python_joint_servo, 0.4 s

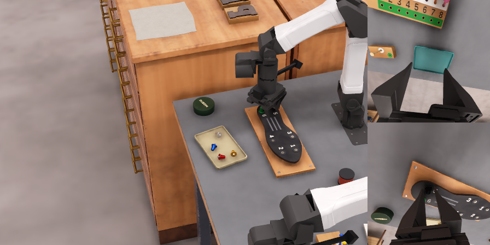R joints -10 1 120 59 90 -49, 288 -376 833, 0 -1 -100, -63 78 -1, 25. L joints 0 24 78 77 88 2, 396 294 889, 1 -4 -100, -4 100 -4, 75. Camera 725 1032 2048, -8 -75 -66, -99 16 -6
right.servo_j([-0.176, 0.013, 2.087, 1.038, 1.579, -0.857])
right.gripper.move(0.025)
left.servo_j([-0.008, 0.416, 1.368, 1.352, 1.531, 0.033])
left.gripper.move(0.075)

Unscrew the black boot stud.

right.servo_j([-0.290, 0.083, 2.012, 1.043, 1.579, -0.101])
